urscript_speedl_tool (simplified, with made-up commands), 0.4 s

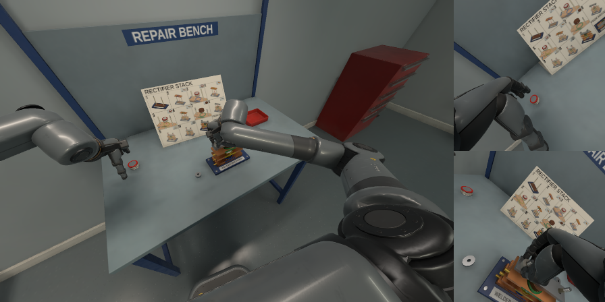R -46 448 469, 0 100 1, -52 -1 85, 13, tips 16 30 123, 25 61 125, 6 59 124, -13 40 58. L -364 418 333, 0 100 1, 42 1 -91, 96, tips 17 13 122, 29 -106 123, 6 -107 125, -18 -107 121. Base. Head -19 47. Camera 594, 0 73 68, 100 0 0

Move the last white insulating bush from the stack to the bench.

right: speedl(in_tool([-0.014, 0.001, -0.091, 0.00, 0.00, 0.00]), a=5)
right: rq_move(253)
right: set_thumb([0.000, 0.004, 0.000])
right: set_index([0.000, 0.000, 0.000])
right: set_middle([0.000, 0.000, 0.000])
right: set_ring([0.000, 0.003, -0.002])
left: speedl(in_tool([0.000, 0.000, 0.000, 0.00, 0.00, 0.00]), a=5)
left: rq_move(0)
left: set_thumb([0.000, 0.000, 0.000])
left: set_index([0.000, 0.000, 0.000])
left: set_middle([0.000, 0.000, 0.000])
left: set_ring([0.000, 0.000, 0.000])
set_base([0.000, 0.000, 0.000])
set_head([0.00, 0.00])
